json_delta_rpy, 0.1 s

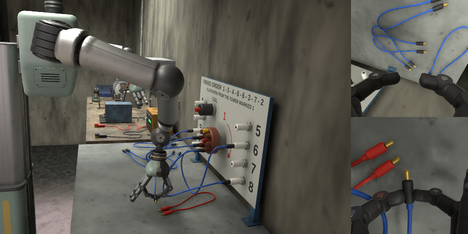R 409 -182 34, -10 -21 -97, -99 12 8, 8, tips 0 -15 129, 23 85 142, 0 11 131, -23 87 142. L 444 427 253, 20 -34 -92, 1 94 -35, 24, tips 0 22 129, 23 -102 129, 0 -20 130, -23 -101 131. Base. Camera 175 -1183 602, 28 93 -23, 96 -27 6

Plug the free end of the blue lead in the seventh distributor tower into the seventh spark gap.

{"right": {"position": {"x": -17.5, "y": -13.1, "z": 7.3}, "rotation": {"roll": 3.2, "pitch": -0.9, "yaw": 2.7}, "grip": 0.00}}
